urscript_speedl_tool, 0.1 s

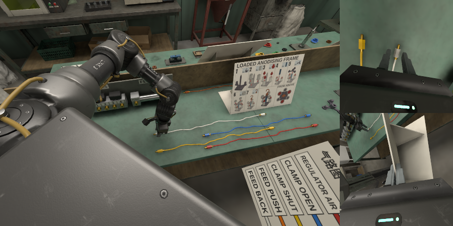R 466 418 -40, -48 79 38, 86 50 7, 3. L -64 702 365, -22 97 -5, -20 0 98, 30. Base. Head 33 55. Camera 737, 0 82 57, 100 0 0

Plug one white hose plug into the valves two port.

speedl(in_tool([0.000, 0.000, 0.000, 0.00, 0.00, 0.00]), a=5) # right
rq_move(255) # right
speedl(in_tool([-0.013, -0.002, 0.023, 0.00, 0.00, 0.00]), a=5) # left
rq_move(185) # left
set_base([0.000, 0.000, 0.00])
set_head([0.00, 0.00])
